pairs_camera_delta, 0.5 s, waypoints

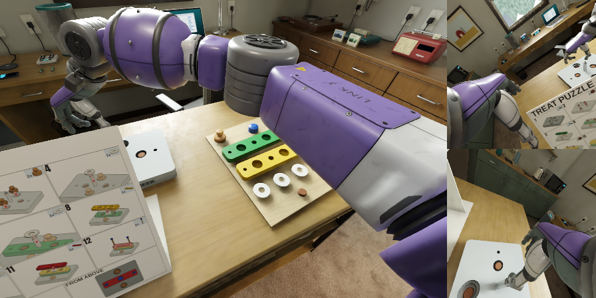R -331 -47 458, -1 70 71, -99 -8 7, 53, tips 18 6 122, 18 94 125, 5 55 108, -10 40 66. L -512 34 98, 0 70 71, 46 63 -62, 96, tips 15 12 123, 21 -106 124, 4 -106 125, -13 -107 122. Base. Head -27 45. Camera 441, 0 -70 -71

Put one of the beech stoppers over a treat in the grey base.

R: position x=+0 y=+0 z=+0 grip=+43 thumb thumb_x=-3 thumb_y=-19 thumb_z=+1 index index_x=+6 index_y=+11 index_z=+0 middle middle_x=+1 middle_y=+51 middle_z=+18 ring ring_x=+0 ring_y=+0 ring_z=+0
